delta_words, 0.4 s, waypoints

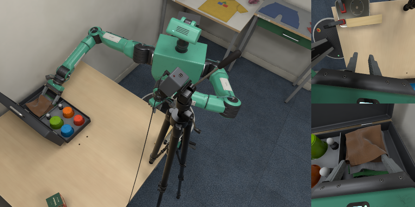R -583 1368 964, -46 62 -63, -82 -2 57, 98. L 133 1192 809, 0 100 1, -76 1 -64, 30. Base. Camera 1418, 9 81 58, 99 -11 0

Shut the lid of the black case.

R right 7 up 12 away 10 L up 1 B500500500
